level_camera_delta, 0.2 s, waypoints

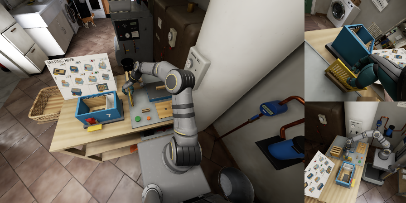R -164 580 486, 3 100 2, -97 3 -24, 22, tips 13 22 104, 18 57 105, 4 57 105. Base. Camera 694, 0 82 58, 100 0 0

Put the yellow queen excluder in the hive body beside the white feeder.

R500500500500500500495t500504500i500496500m500496500 B500500500
